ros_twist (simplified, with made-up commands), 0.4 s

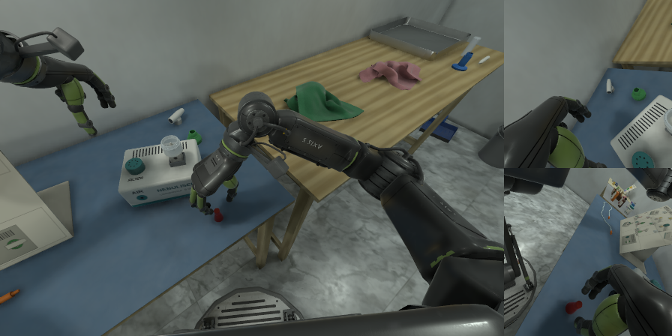R 335 50 73, 0 -1 -100, -40 92 -1, 36, tips 15 22 124, 24 72 126, 6 72 125, -10 40 66, -21 39 60. L 486 288 215, 0 0 -100, -100 1 0, 75, tips 15 -1 125, 24 -92 126, 6 -92 125, -10 -40 66, -21 -39 60. Base. Camera 98 -4 491, 62 -5 -78, -8 -100 0

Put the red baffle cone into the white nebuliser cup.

right_twist: {linear: {x: -0.002, y: 0.009, z: -0.002}, angular: {x: 0.00, y: -0.01, z: 0.04}}
right_gripper: {position: 0.036}
right_thumb: {thumb_x: 0.000, thumb_y: 0.000, thumb_z: 0.000}
right_index: {index_x: 0.000, index_y: 0.000, index_z: 0.000}
right_middle: {middle_x: 0.000, middle_y: 0.000, middle_z: 0.000}
right_ring: {ring_x: 0.000, ring_y: 0.000, ring_z: 0.000}
right_little: {little_x: 0.000, little_y: 0.000, little_z: 0.000}
left_twist: {linear: {x: -0.001, y: -0.001, z: 0.001}, angular: {x: 0.00, y: 0.00, z: 0.00}}
left_gripper: {position: 0.076}
left_thumb: {thumb_x: 0.000, thumb_y: 0.000, thumb_z: 0.000}
left_index: {index_x: 0.000, index_y: 0.000, index_z: 0.000}
left_middle: {middle_x: 0.000, middle_y: 0.000, middle_z: 0.000}
left_ring: {ring_x: 0.000, ring_y: 0.000, ring_z: 0.000}
left_little: {little_x: 0.000, little_y: 0.000, little_z: 0.000}
cmd_vel: {linear: {x: 0.000, y: 0.000}, angular: {z: 0.000}}
